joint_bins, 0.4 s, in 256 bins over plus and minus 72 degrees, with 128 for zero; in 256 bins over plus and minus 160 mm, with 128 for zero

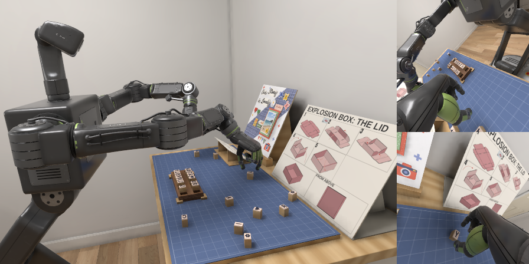R joints 88 -9 -93 50 -126 82 -96, 625 65 65, 0 0 -100, 93 -37 0, 22, tips 15 21 125, 15 73 126, 6 43 74, -10 40 66, -21 39 59. L joints 108 70 -107 95 133 -81 -79, 408 308 126, 0 0 -100, 18 98 0, 22, tips 15 -21 124, 15 -73 126, 7 -44 74, -10 -41 66, -21 -39 59. Torso joints 370. Base. Camera 386 -859 456, 6 96 -26, 99 -8 -7

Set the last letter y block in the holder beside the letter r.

127 127 128 127 128 128 129 54 128 130 128 127 125 128 128 128 128 128 128 128 128 128 128 128 128 128 128 128 128 128 59 128 128 128 128 128 128 128 128 128 128 128 128 128 128 128 128 128 128 128
